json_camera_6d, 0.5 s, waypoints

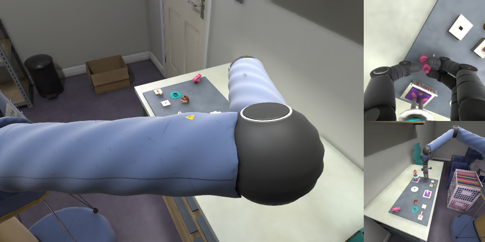R 187 120 926, -2 72 70, -81 -42 41, 7, tips 0 -15 157, 15 13 159, -15 15 160. Camera 764, 1 -72 -69
{"arm": {"position": [0.187, 0.120, 0.926], "rotation": [-0.582, 0.559, -0.591, -0.813, -0.418, 0.405], "gripper": 0.007, "thumb": [0.000, -0.015, 0.157], "index": [0.015, 0.013, 0.159], "middle": [-0.015, 0.015, 0.160]}}

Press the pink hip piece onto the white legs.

{"arm": {"position": [0.148, 0.064, 0.925], "rotation": [-0.480, 0.604, -0.636, -0.877, -0.357, 0.323], "gripper": 0.000, "thumb": [0.000, -0.004, 0.150], "index": [0.015, 0.003, 0.154], "middle": [-0.015, 0.003, 0.154]}}
